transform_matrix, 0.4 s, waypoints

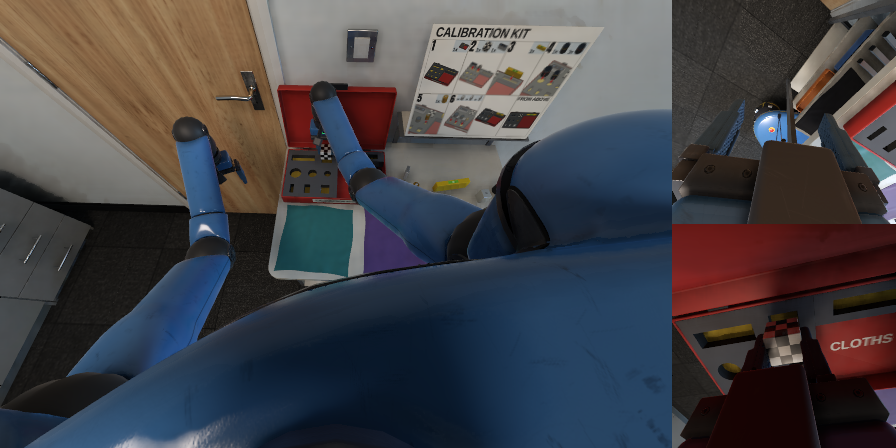R 667 -217 90, 0 0 -100, -41 -91 0, 39. L 632 148 116, 0 0 -100, 0 -100 0, 94. Base. Head -22 66. Camera 86 -22 775, 38 -15 -91, -37 -93 0
right matrix: 0.912 -0.410 0.004 0.667 -0.410 -0.912 -0.001 -0.217 0.004 0.000 -1.000 0.090; gripper: 0.039
left matrix: 1.000 0.001 -0.001 0.632 0.001 -1.000 0.000 0.148 -0.001 0.000 -1.000 0.116; gripper: 0.094
base: 0.000 0.000 0.000
head: -0.384 1.152

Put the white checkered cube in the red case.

right matrix: 0.912 -0.410 0.007 0.668 -0.410 -0.912 -0.001 -0.216 0.006 -0.002 -1.000 0.080; gripper: 0.031
left matrix: 1.000 0.001 0.000 0.632 0.001 -1.000 0.000 0.147 0.000 0.000 -1.000 0.116
